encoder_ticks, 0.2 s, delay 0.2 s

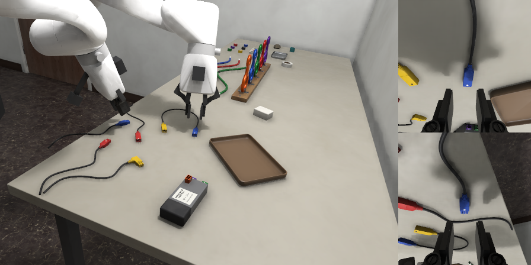R joints 36 47 20 82 -40 37 -129, 534 210 68, 35 17 -92, -43 91 0, 26. L joints 172 -68 -140 46 -18 75 87, 740 159 68, -10 -32 -94, 95 -31 1, 28. Camera 527 -534 417, 27 82 -50, 96 -26 10
2457,2588,2271,2977,1596,2467,576,26,4004,1273,455,2574,1848,2898,3040,28

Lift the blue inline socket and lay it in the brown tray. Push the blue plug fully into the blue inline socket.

2457,2588,2271,2977,1596,2467,576,26,4014,1264,451,2554,1852,2901,3065,28
